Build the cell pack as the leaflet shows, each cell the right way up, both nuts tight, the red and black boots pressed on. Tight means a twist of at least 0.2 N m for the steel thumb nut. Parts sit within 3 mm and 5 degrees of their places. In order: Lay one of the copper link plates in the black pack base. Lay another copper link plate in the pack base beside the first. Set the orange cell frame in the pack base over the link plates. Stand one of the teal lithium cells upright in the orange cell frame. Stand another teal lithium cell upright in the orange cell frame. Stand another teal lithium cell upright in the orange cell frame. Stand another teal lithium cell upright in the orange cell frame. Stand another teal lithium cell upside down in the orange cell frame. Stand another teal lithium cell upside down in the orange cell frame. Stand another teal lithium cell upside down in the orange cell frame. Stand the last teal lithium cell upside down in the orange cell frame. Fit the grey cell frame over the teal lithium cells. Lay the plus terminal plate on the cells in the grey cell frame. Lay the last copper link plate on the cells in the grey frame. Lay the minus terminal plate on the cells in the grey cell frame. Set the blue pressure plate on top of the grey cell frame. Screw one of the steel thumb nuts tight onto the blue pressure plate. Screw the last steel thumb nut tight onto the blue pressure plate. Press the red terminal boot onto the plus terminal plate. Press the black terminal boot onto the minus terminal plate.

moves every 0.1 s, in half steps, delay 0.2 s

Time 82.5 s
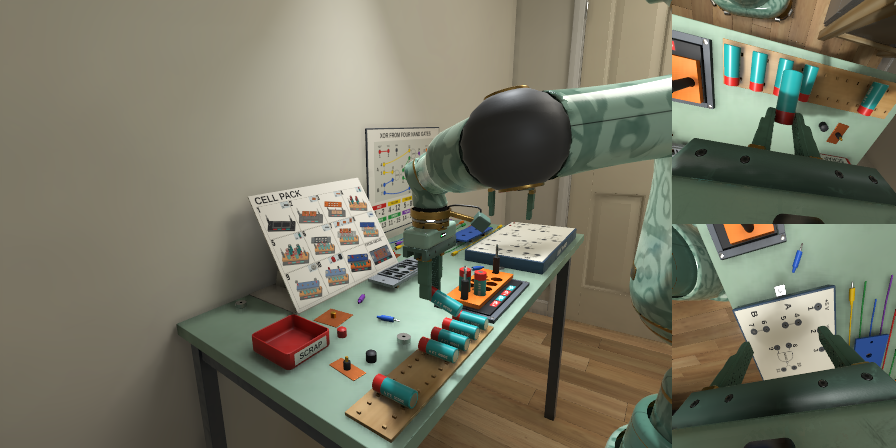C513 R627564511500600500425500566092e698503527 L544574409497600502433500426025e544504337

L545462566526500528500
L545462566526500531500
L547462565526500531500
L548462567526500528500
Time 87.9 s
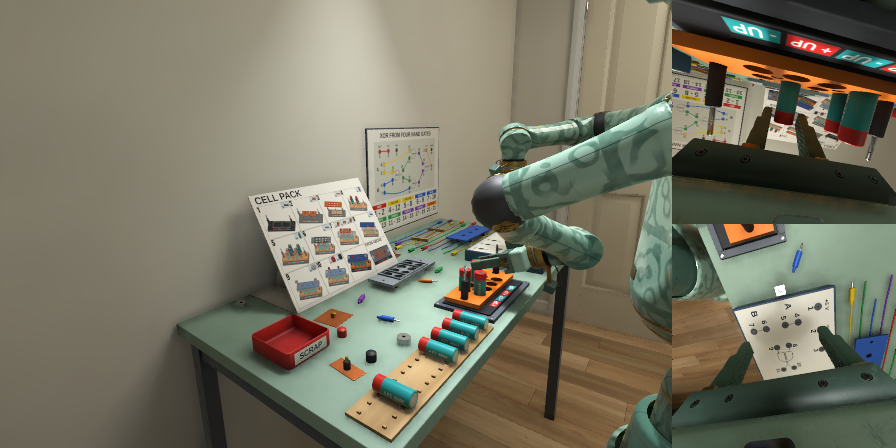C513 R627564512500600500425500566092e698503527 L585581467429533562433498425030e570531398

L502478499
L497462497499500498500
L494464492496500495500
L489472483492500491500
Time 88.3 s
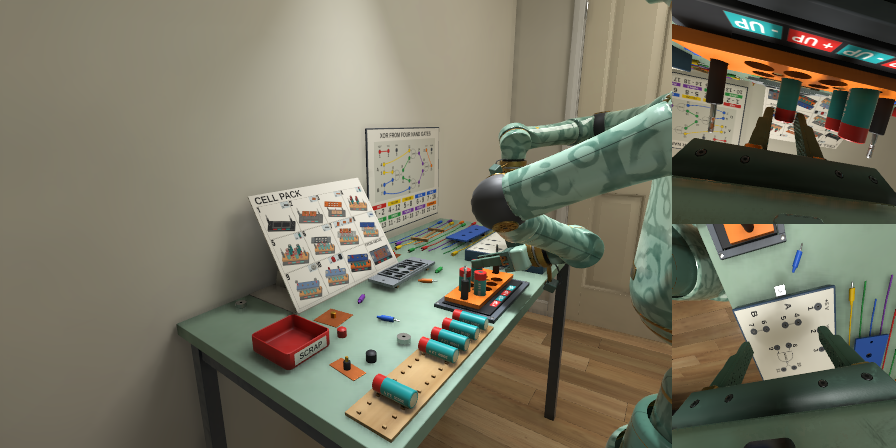C513 R627564512500600500425500566092e698503527 L586580467429533562433498425030e569530398

L480480473487500485500
L473484465482500479500e453446469
L468482459478500474500e451438460
L467482455476500471503e450438450
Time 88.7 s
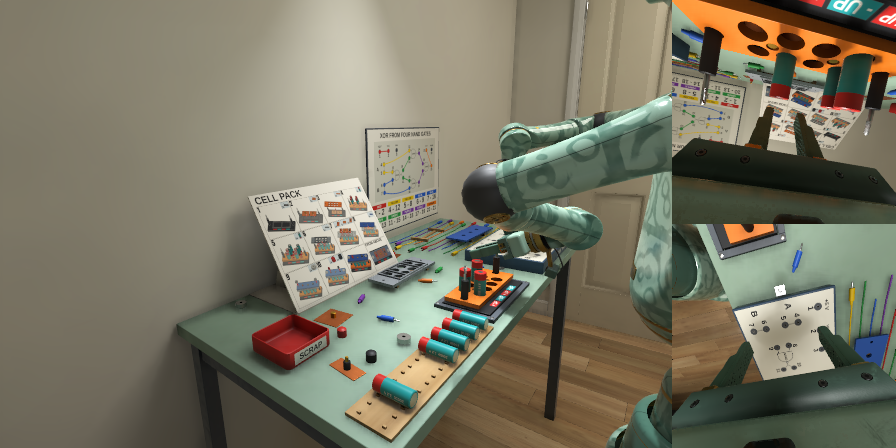C513 R627564512500600500425500566092e698503527 L583573464432542560433498426030e563525394

L467482452476500471500
L466482450474500472500
L466484450474498472500
L467488452474498472500
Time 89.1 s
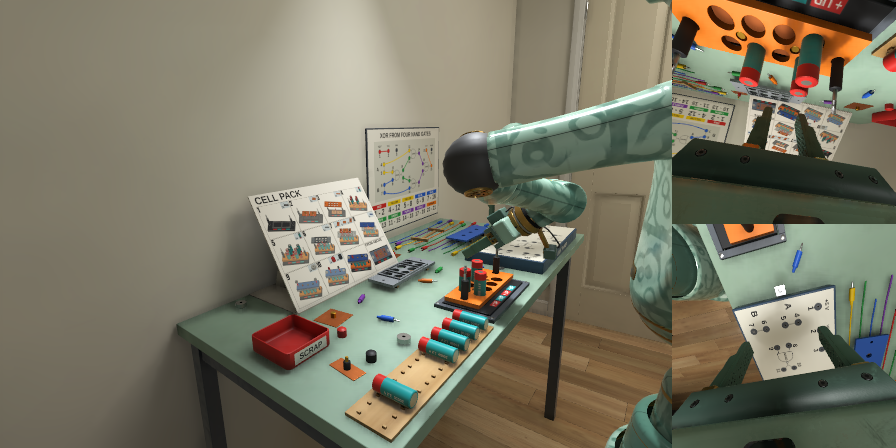C513 R627564512500600500425500566092e698503527 L576570454443564551433499426033e553512385

L467492452476500471500
L469498450476500471500
L469506450476500471500
L470512452476500471500
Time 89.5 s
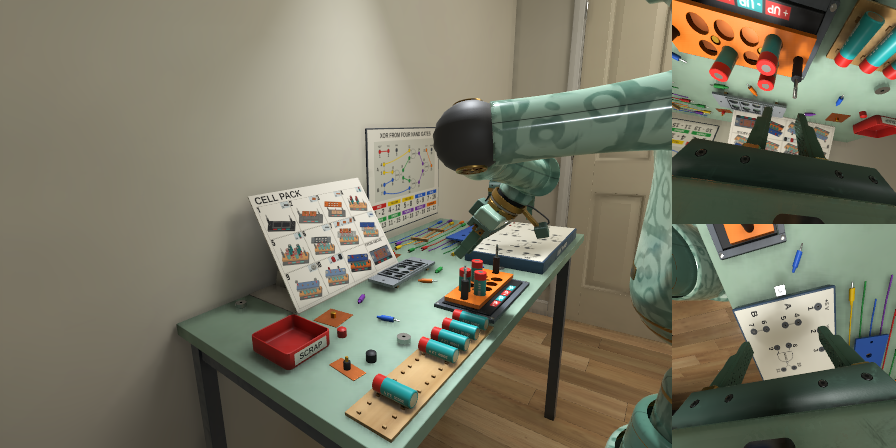C513 R627564512500600500425500566092e698503527 L568567444458583537433499426033e546503371

L469516450477500472500
L469518450475500474503
L469518450474500472500
L469516450476500471500
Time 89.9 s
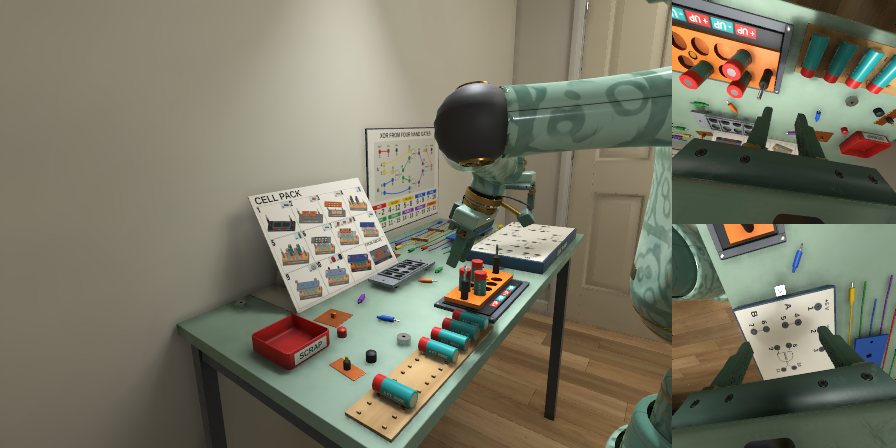C513 R627564512500600500425500566092e698503527 L562569434476595521433500426033e544500359

L469516450476500471500
L469516450474500472500
L469516450474500472500
L469514450474500472500
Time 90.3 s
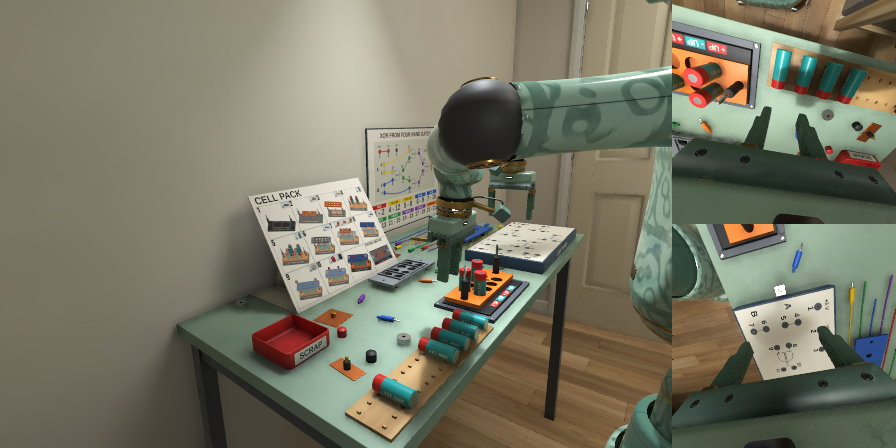C513 R627564512500600500425500566092e698503527 L555573423497600503433500426036e543500353

L470514449474500472500
L472514451477500472500
L470512452477500472500
L469510453475500474500
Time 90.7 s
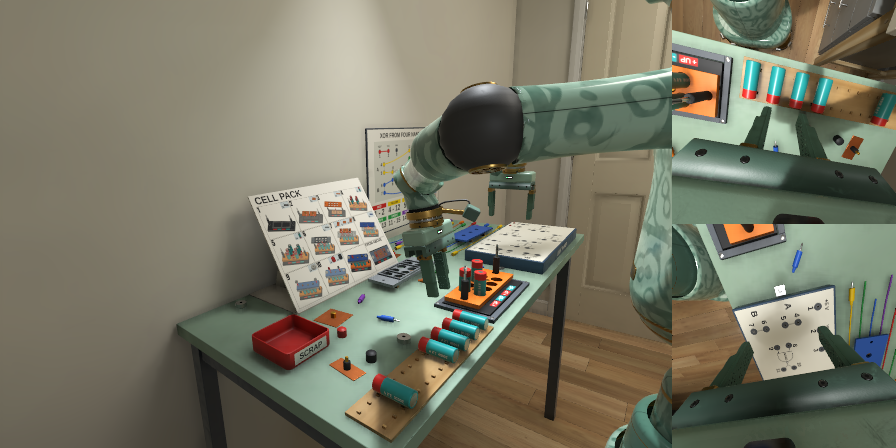C513 R627564512500600500425500566092e698503527 L548577413518597484433500426036e543502353

L471510456477500475500
L476512462479500478500
L482518473486500486500
L490524482491500492500
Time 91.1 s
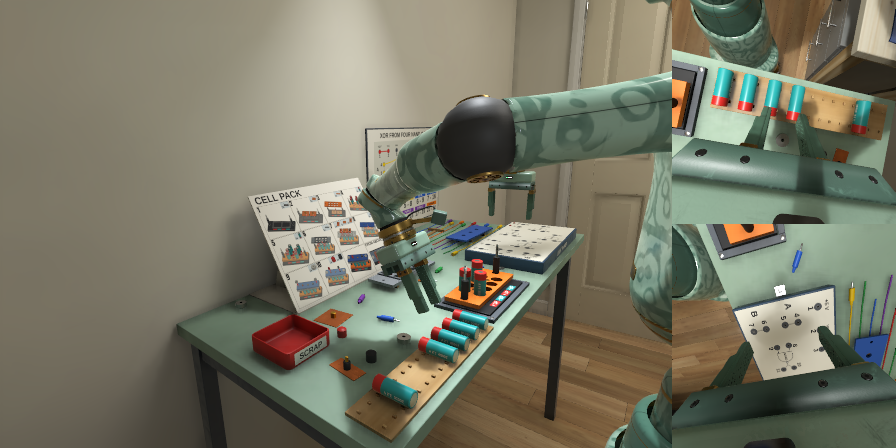C513 R627564512500600500425500566092e698503527 L541579403536588468433501426036e544505357

L495532491
L497532497
L500520500
hold
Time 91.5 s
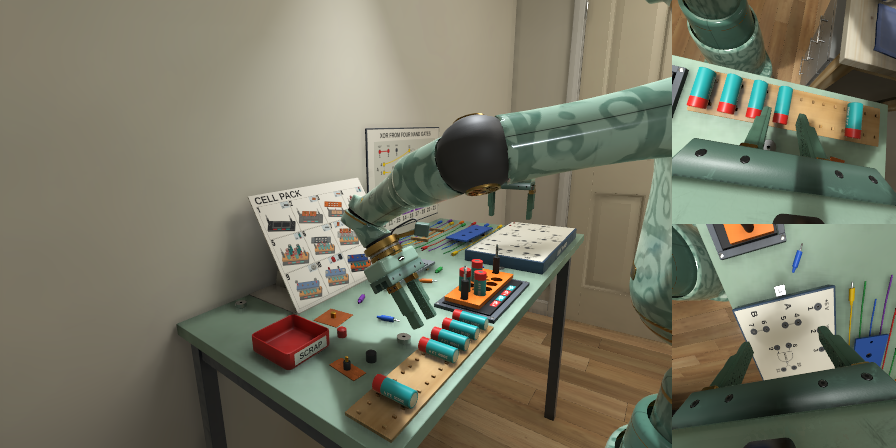C513 R627564511500600500425500566092e698503527 L539583399543582462433500426036e545509361

hold
hold
hold
L502514499
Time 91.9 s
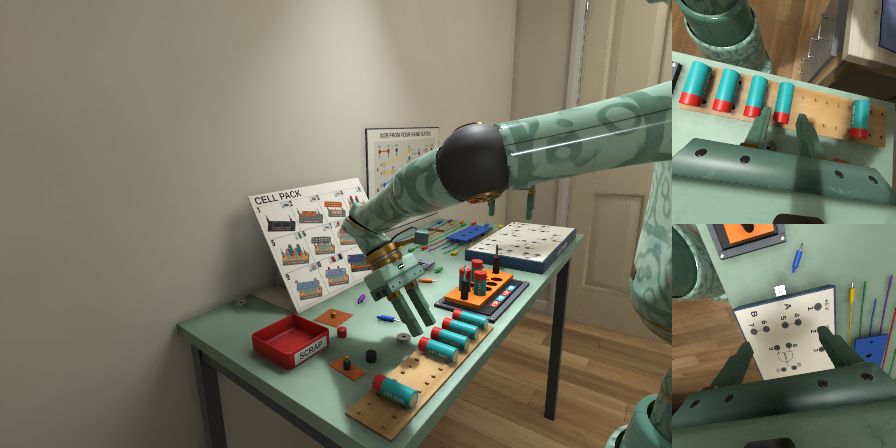C513 R627564512500600500425500566092e698503527 L538587399543582461433500426036e545511362

L503528500
L503532500
L501530502
L500526500
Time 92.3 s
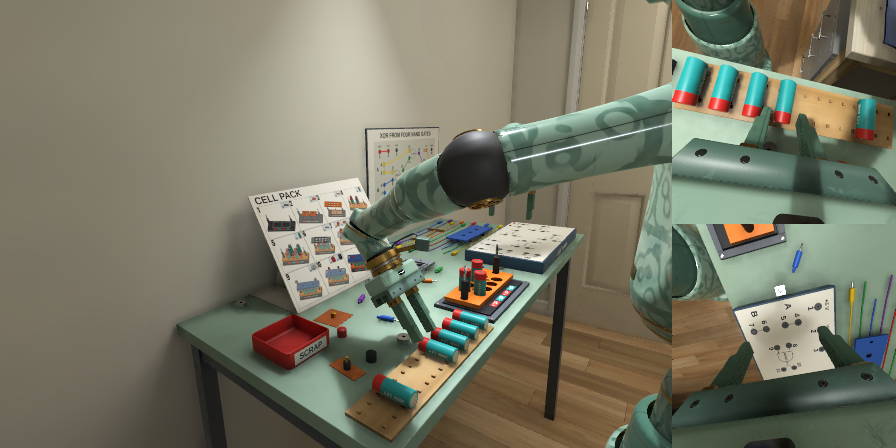C513 R627564511500600500425500566092e698503527 L539591399543582461433500426036e546513363

L502522499501500502500e502508506
hold
L500502500
hold
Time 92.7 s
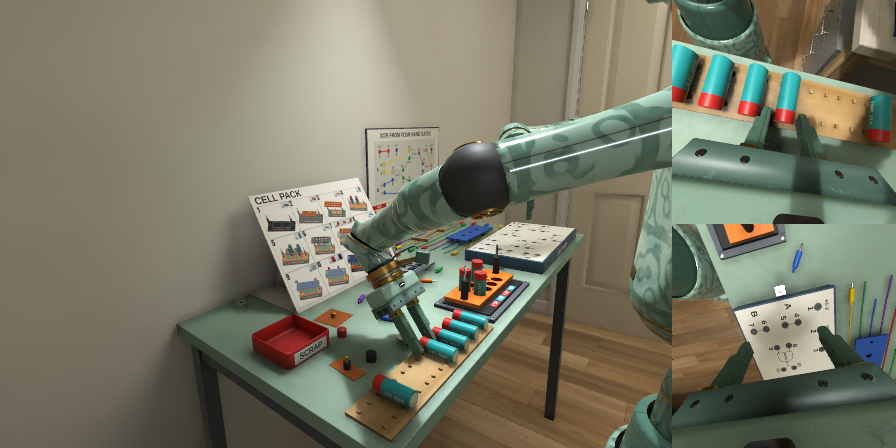C513 R627564512500600500425500566092e698503527 L539596399543582461433500426036e547517364

L500500500500500500464
hold
hold
hold
hold
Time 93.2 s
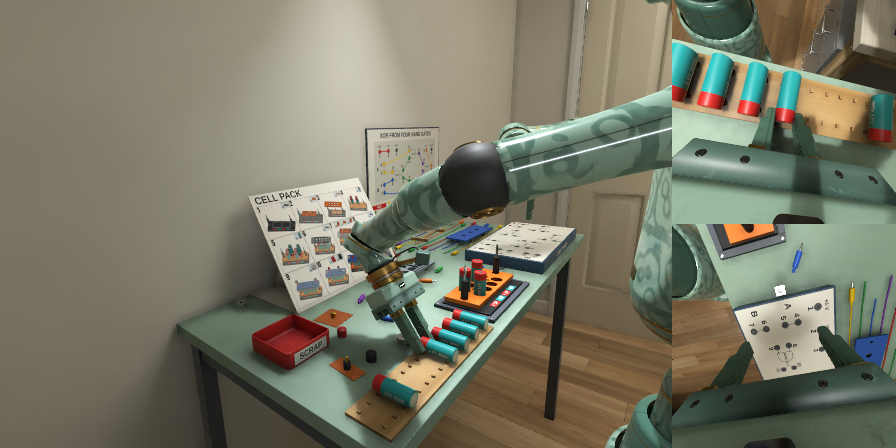C513 R627564511500600500425500566092e698503527 L539596399542582462433500426025e547517365

hold
L502476499
L503454500503500500500
L511444509507500502500
L520448520511500507500
L528448534519502513500
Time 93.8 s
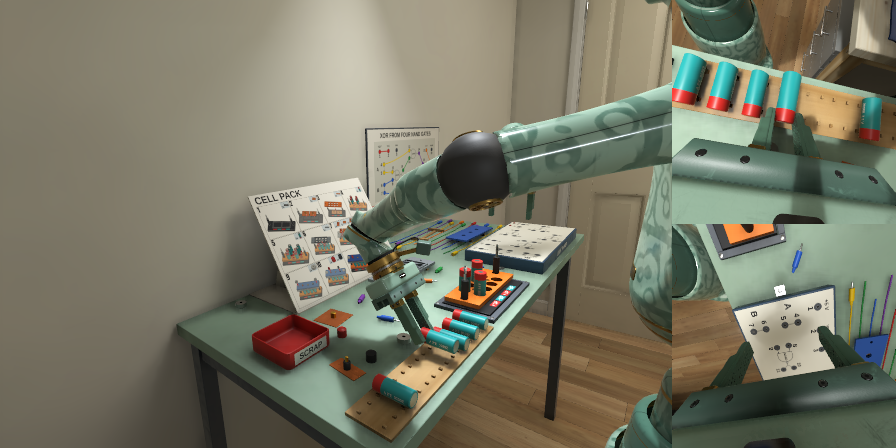C513 R627564512500600500425500566092e698503527 L539590399542583463433501426025e546513362

L537448544527502517500
L545454551531504518500
L548462554532504520500e497476469
L546470555534504521500e499482477
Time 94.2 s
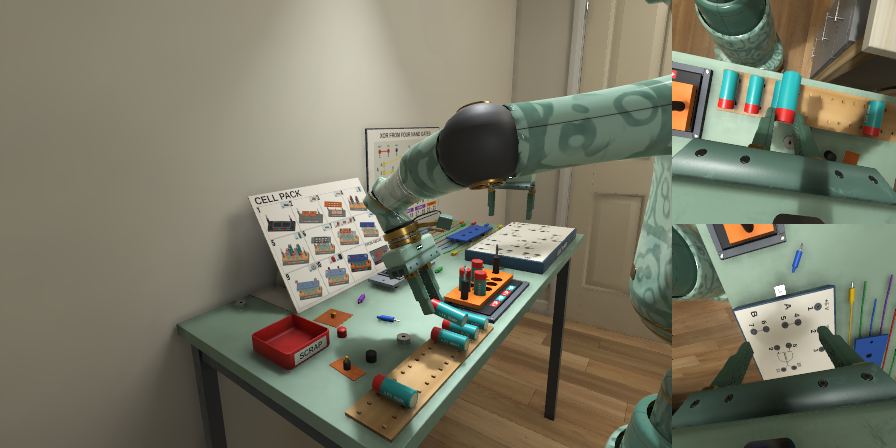C513 R627564512500600500425500566092e698503527 L546580407532592477432505427025e544506355

L546472555532504523500
L546474555532504523500
L545474554532504523500
L545472554532504523500
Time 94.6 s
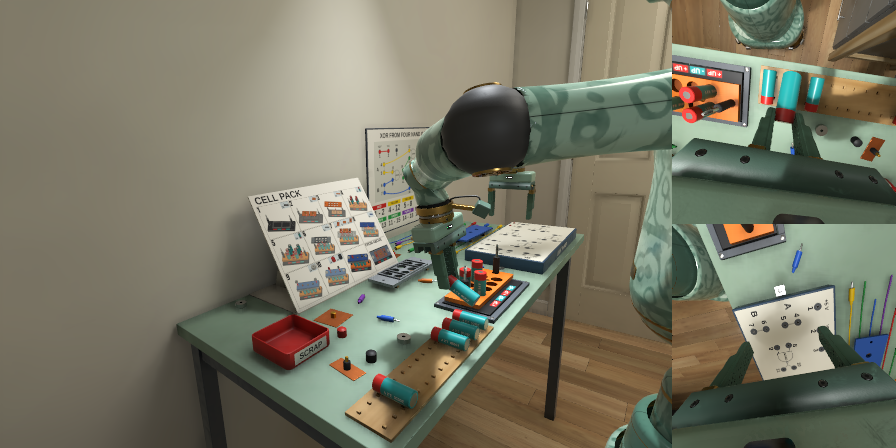C513 R627564512500600500425500566092e698503527 L554574417518598496428510431025e543502350

L545472554531504524500
L546472555529504525500
L546470555529504525500
L545474554529504525500
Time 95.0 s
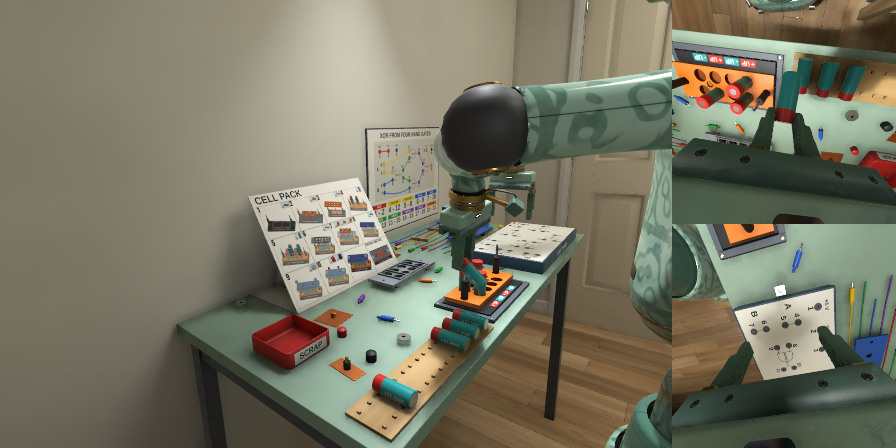C513 R627564511500600500425500566092e698503527 L565568431499598522424513437025e543502351

L544476552527504527500
L545480554529504528500
L545484554529504528500
L547492552529502528500
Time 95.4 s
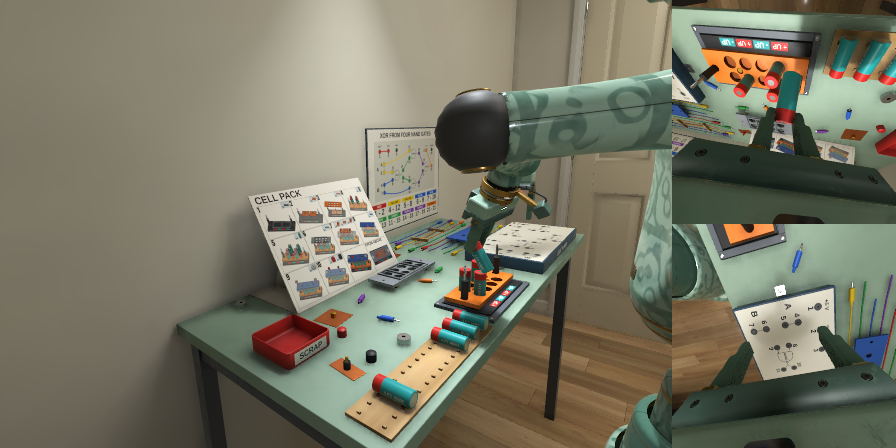C513 R627564511500600500425500566092e698503527 L575562442481589542420510441025e544502360

L545500551526502528500
L545518551526502528500
L541536549526502528500
L536546540522502523500
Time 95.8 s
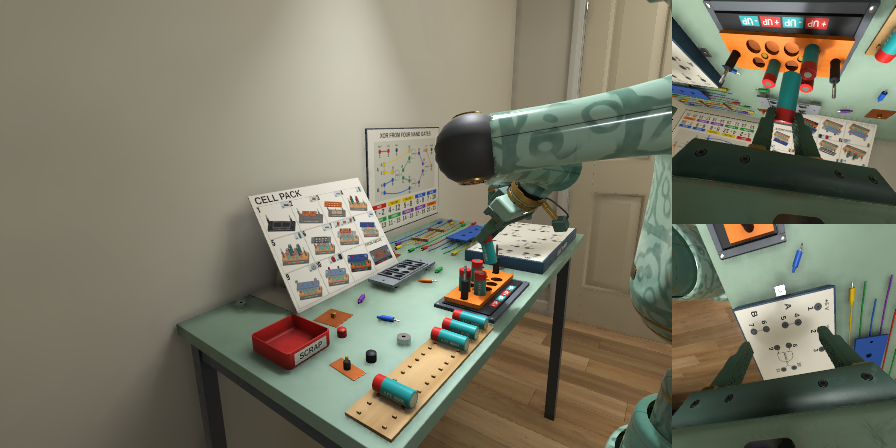C513 R627564512500600500425500566092e698503527 L585562454466573559417505445025e548507374

L527546527516500516500
L514544514508500509500
L505540503
L502524499
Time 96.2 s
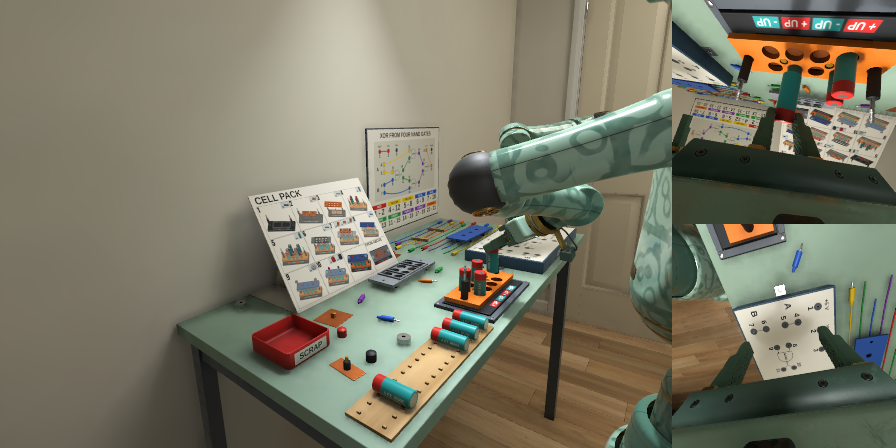C513 R627564512500600500425500566092e698503527 L592571461456558569416501446025e556521386

hold
L499500498
hold
hold
hold
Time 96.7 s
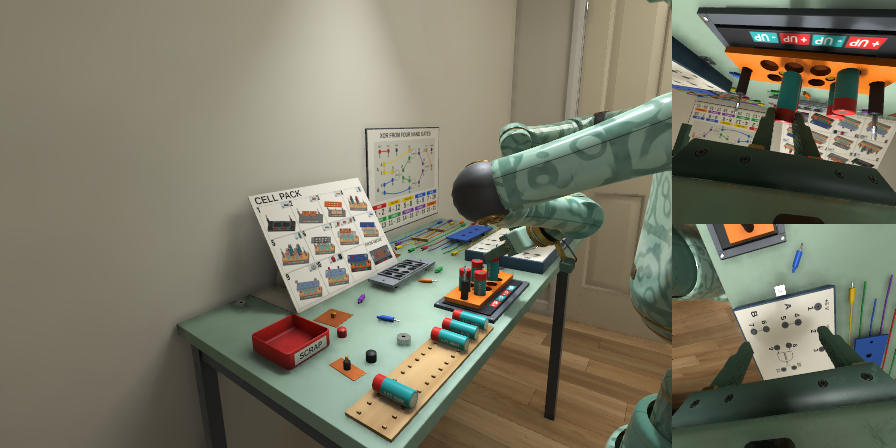C513 R627564512500600500425500566092e698503527 L592575462456558569416500446025e558524386

hold
L500500500
L500504500
L500506500
L498508501
L498508501
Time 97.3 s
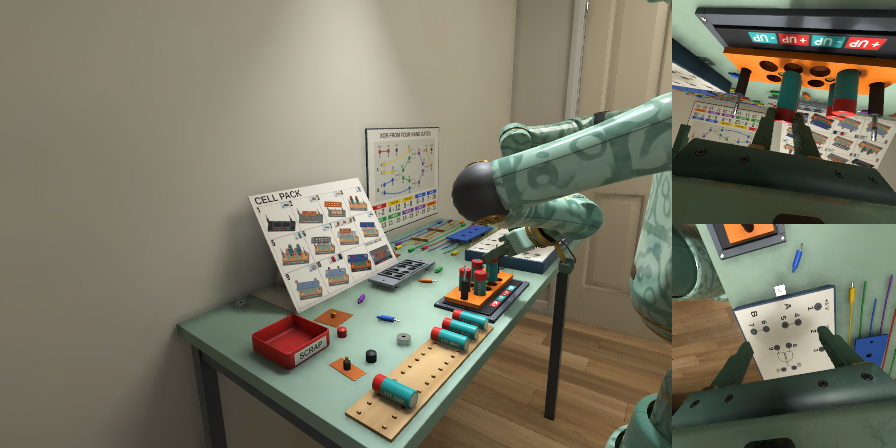C513 R627564512500600500425500566092e698503527 L592576462456558569416500446025e558524386

L500506500
L502504499
L502504499
L500504500
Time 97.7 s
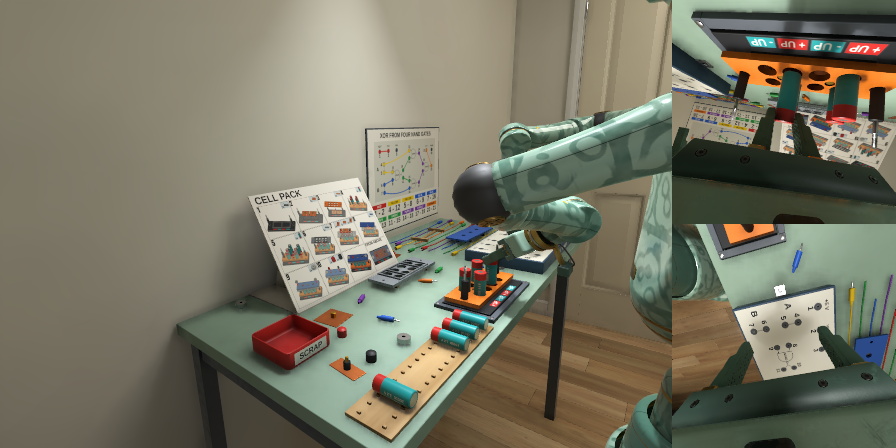C513 R627564512500600500425500566092e698503527 L592578462456558569416500446025e558525386

L500504500
L500506500e501498504
L500508500e501498504
L500508500
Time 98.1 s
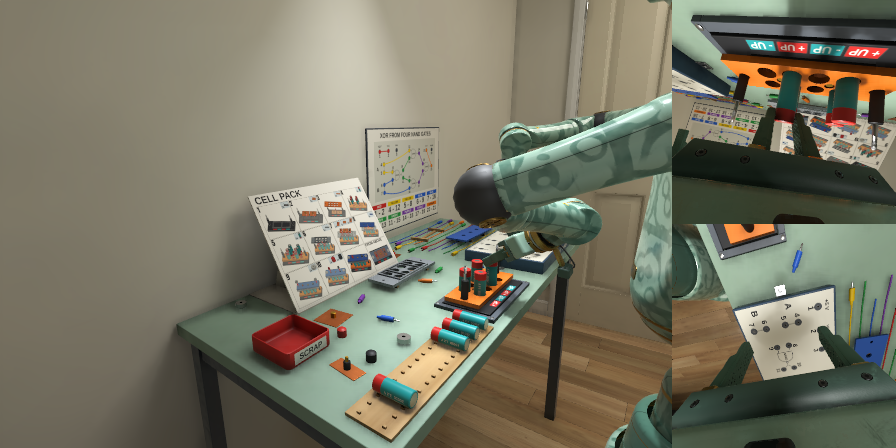C513 R627564511500600500425500566092e698503527 L592579462456558569416500446025e558525386

L500508500
L500508500
L500508500
hold
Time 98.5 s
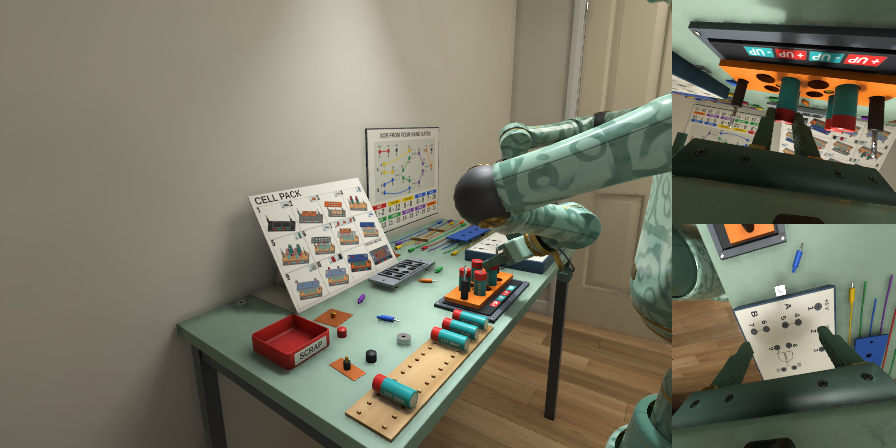C513 R627564511500600500425500566092e698503527 L592581462456558569416500446025e558526387

hold
L500498500
hold
hold
hold
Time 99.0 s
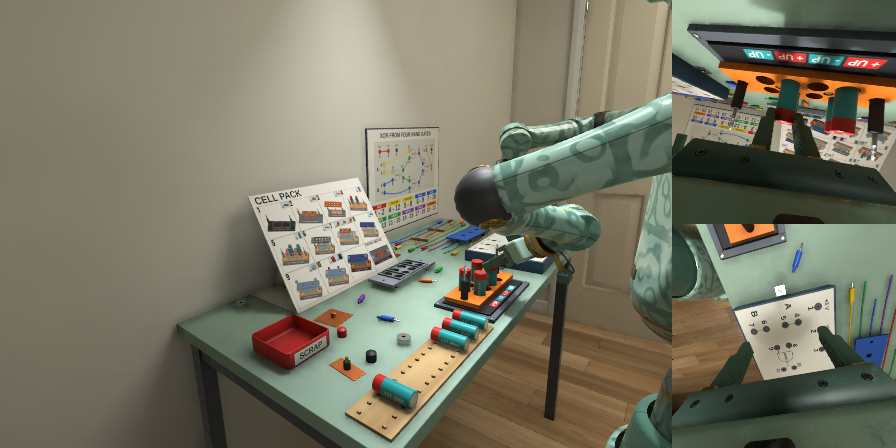C513 R627564512500600500425500566092e698503527 L592581462456558569416500446025e559526387

L500500500500500500510
L500500500500500500505
hold
hold
L502492499
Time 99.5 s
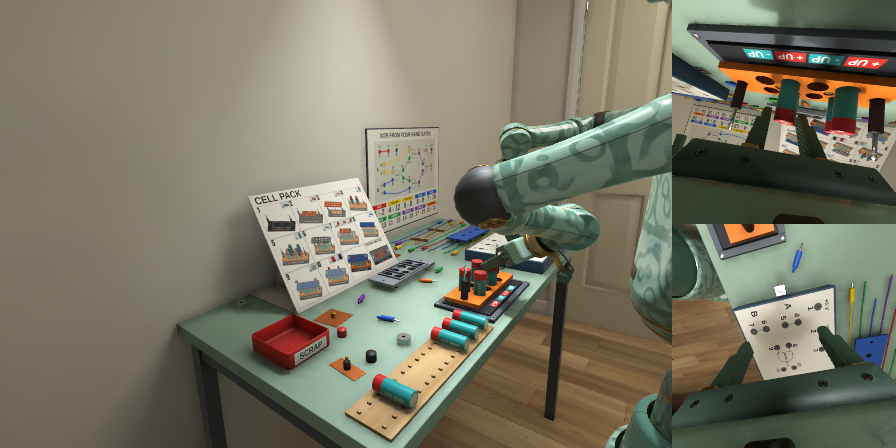C513 R627564512500600500425500566092e698503527 L591581462456558569416500446033e559526387

L502474499
L499462496502498499500
L495466491505496496500
L490478485505492491500
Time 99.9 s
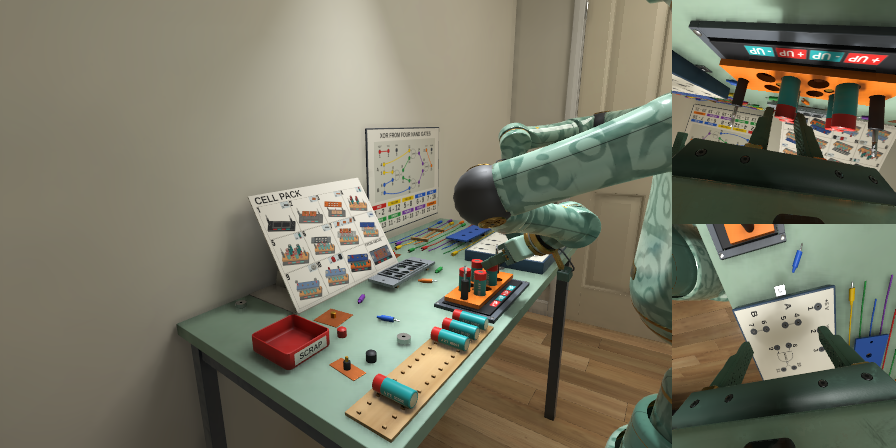C513 R627564512500600500425500566092e698503527 L592579462456558569416500446030e558525387

L484486477508486485500
L479490468512480480500
L476492462513476476500
L473492462513476476500
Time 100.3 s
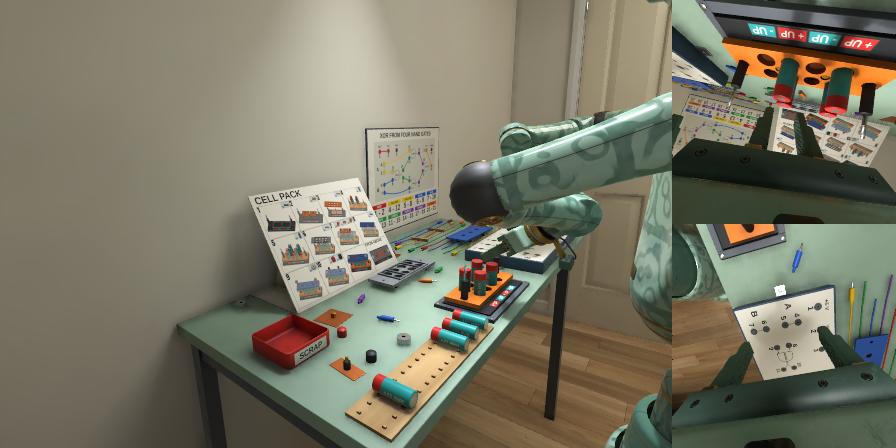C513 R627564512500600500425500566092e698503527 L589574459456558568419508441030e556524382

L473494462513476476500
L473496462515474474500e488506448
L474500459515474474500
L474500459515474474500
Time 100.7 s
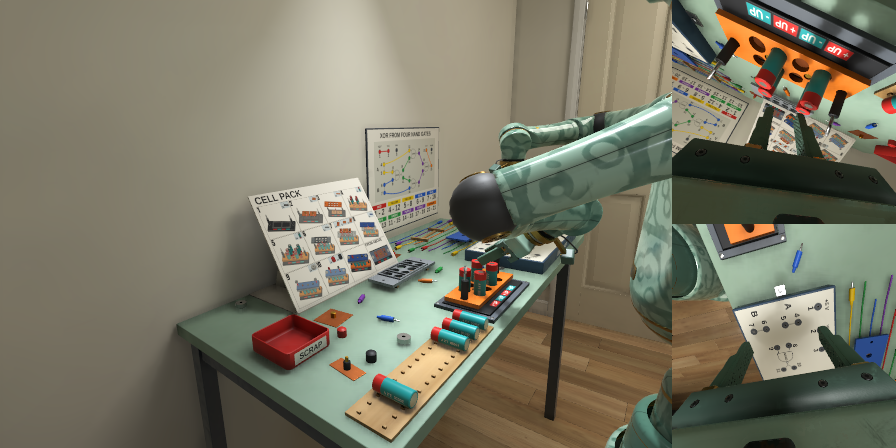C513 R627564512500600500425500566092e698503527 L584572451455560566434528430030e552527371

L474502459515474474500
L475504461513476476503
L473504462513476476500
L472502461513474476500
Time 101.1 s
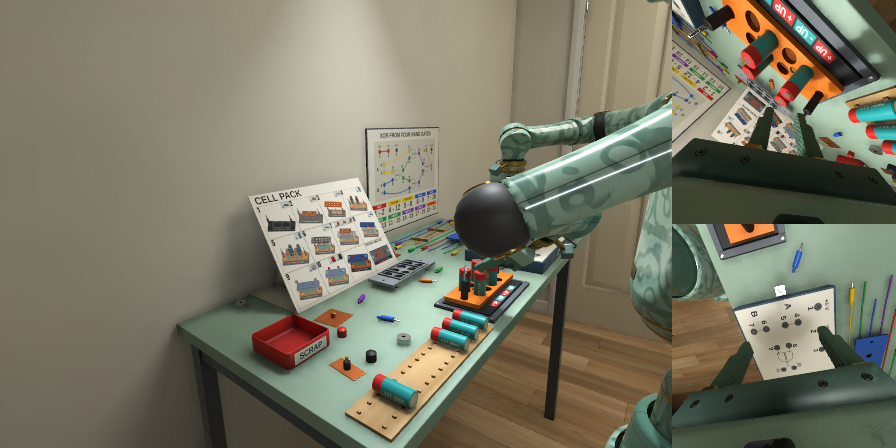C513 R627564511500600500425500566092e698503527 L578572443455562564456547424030e550529359

L474502459513474476500
L475504461515474477500
L473504462515472477500
L473504462513472476500
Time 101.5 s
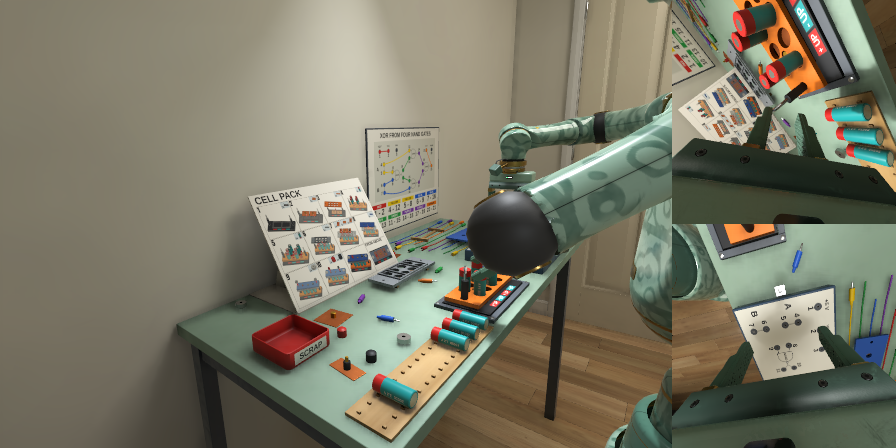C513 R627564511500600500425500566092e698503527 L572573434455564562480561423033e550529346

L474502459513474476500e505486446
L474502459515474477500e506484445
L475504461515474477500e510486447
L475504461515472477500e512486448
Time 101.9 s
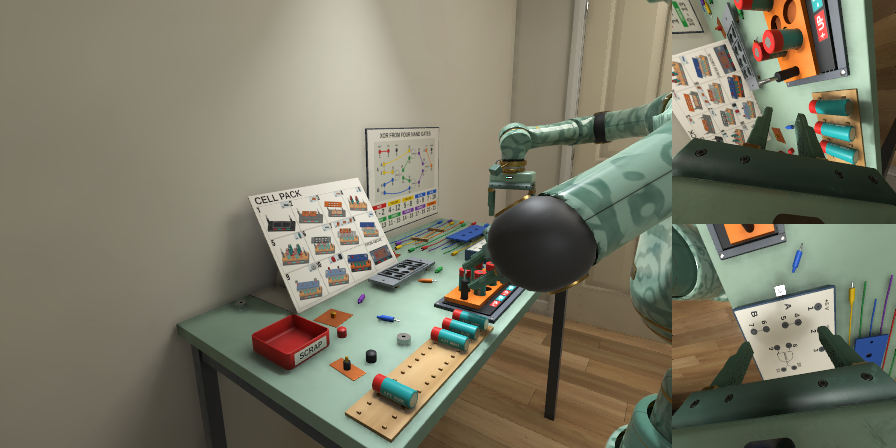C513 R627564512500600500425500566092e698503527 L566574426454566560507570429033e551528334

L472504461515472477500
L472502461515472477500
L475504461515472477500
L475502461515472477500
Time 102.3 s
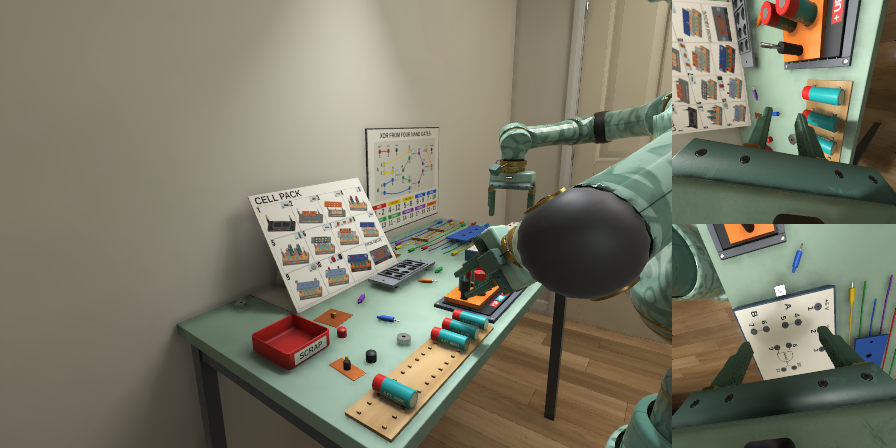C513 R627564512500600500425500566092e698503527 L561575418454567558533574441033e554525323

L474504459515472480500
L474502459515472480503
L475504458515472477500
L477504460515472477500
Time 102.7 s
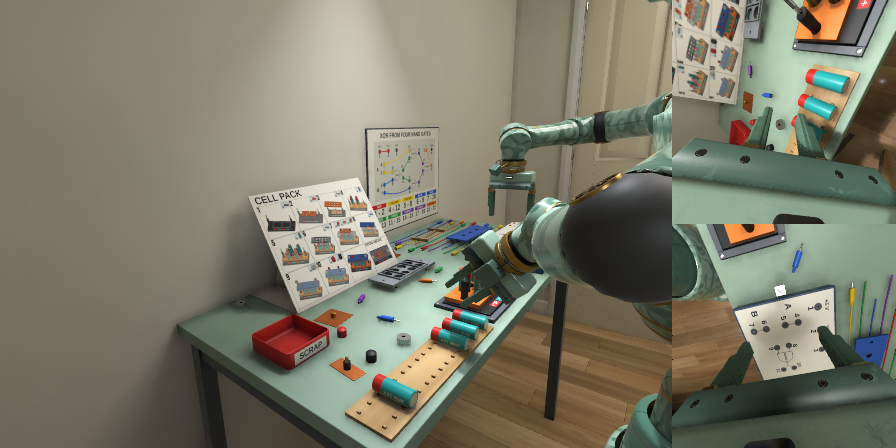C513 R627564511500600500425500566092e698503527 L555576409453569555555572458033e557521313

L475504461515472480500
L474502459515472480500
L474502459515472480500
L475504461515470480500
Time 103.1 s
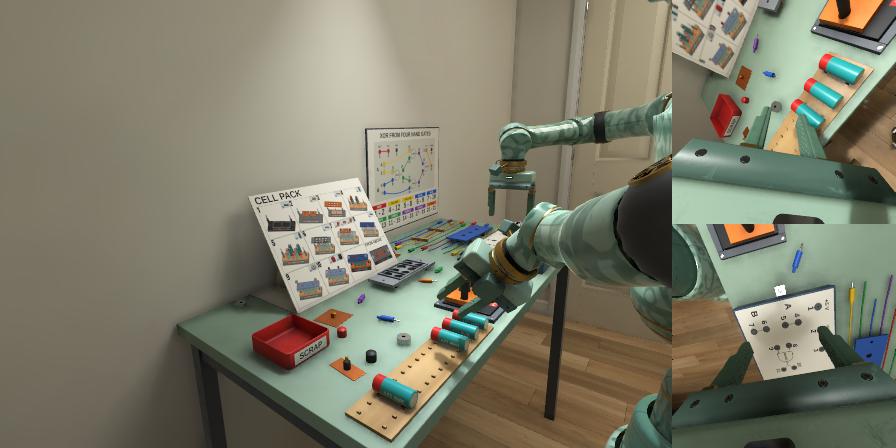C513 R627564511500600500425500566092e698503527 L550577402453570554572566476036e561517304

L475504461515470480500
L474502459515470480500
L474502459515472480500
L475504461515470480500
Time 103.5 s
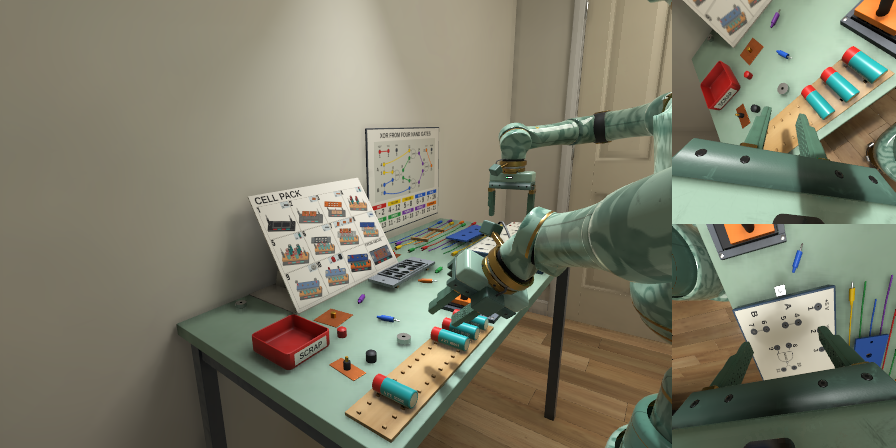C513 R627564511500600500425500566092e698503527 L544578392453572551584554503036e565511298

L477504460516470482500
L475502461516470482500
L475502461516470482500
L474504459515470480500
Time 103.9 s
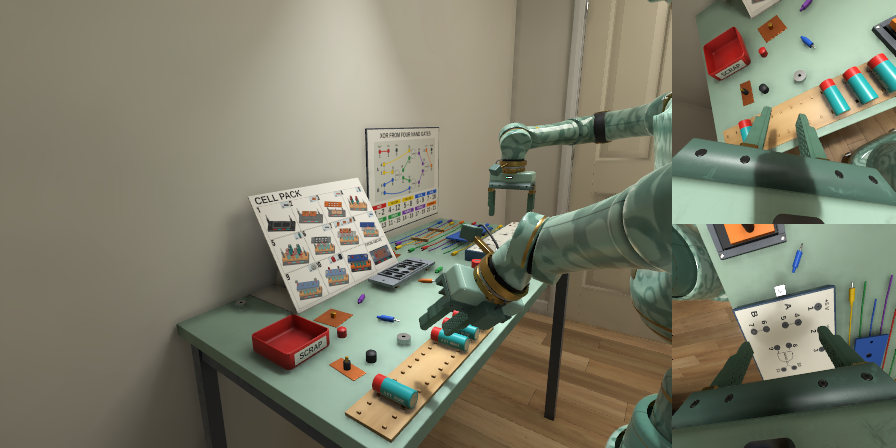C513 R627564511500600500425500566092e698503527 L538578384452573548588539527036e569506293

L474504459514470483500
L474502459514470483503
L477502460516470482500
L478502461514470483500
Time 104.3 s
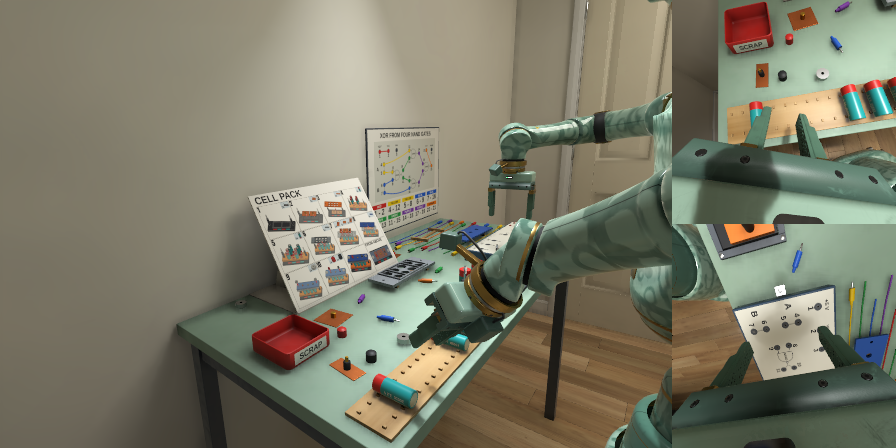C513 R627564511500600500425500566092e698503527 L532579375452575546584523550036e572502289

L479504465513474484500
L480506470511478488500
L488514479508484491500
L494524490503492495500
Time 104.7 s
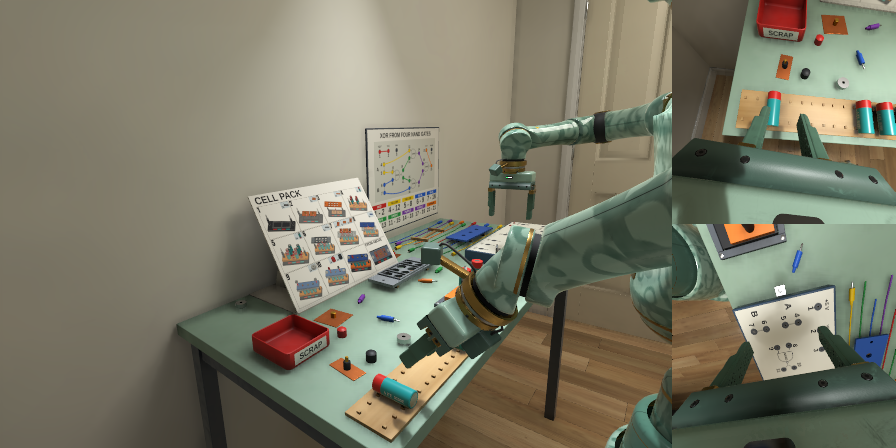C513 R627564511500600500425500566092e698503527 L528580368452576544574508567039e575498287

L496532495502496499500
L500530500
L502518499500500500500
hold
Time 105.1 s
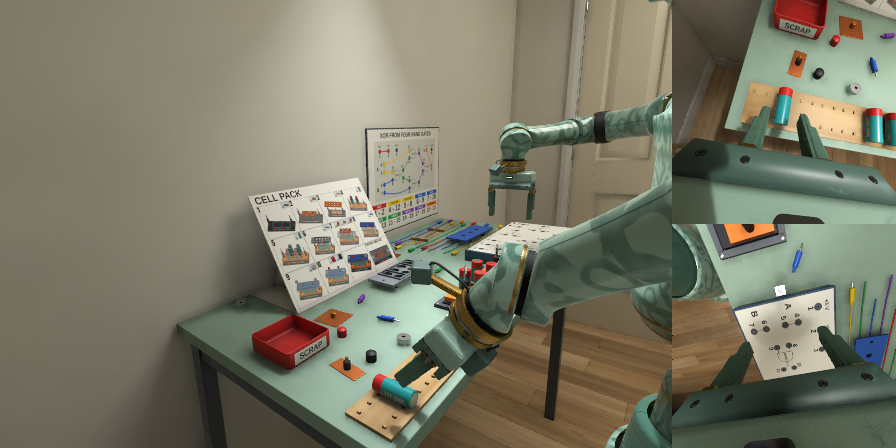C513 R627564511500600500425500566092e698503527 L525585365452577543567500574039e574499288

hold
hold
hold
L500512500500500500496
L502526499499500498500
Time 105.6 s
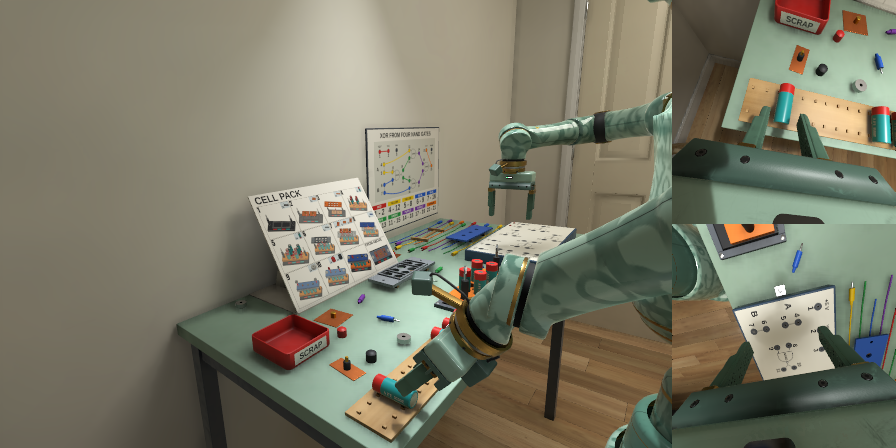C513 R627564511500600500425500566092e698503527 L525587364452577543567500574039e573501288

L502532499
L503528500
L503524500
L500520500
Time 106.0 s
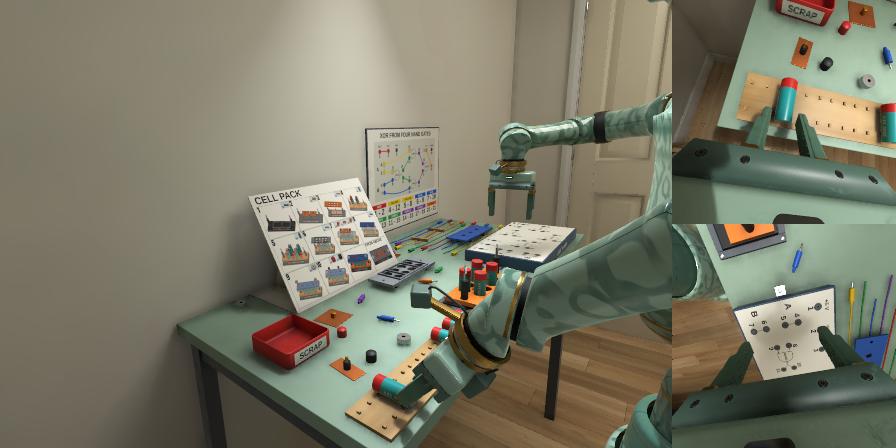C513 R627564511500600500425500566092e698503527 L525592364453577543567500574035e572503289

L500512500
hold
hold
L502500499500500500465
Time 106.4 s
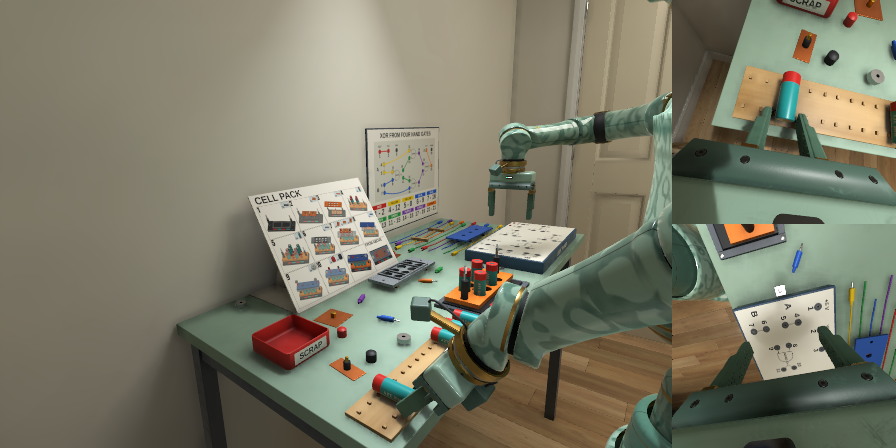C513 R627564511500600500425500566092e698503527 L525596364453577543567500574035e571505291

hold
hold
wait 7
L500478500
L500452500
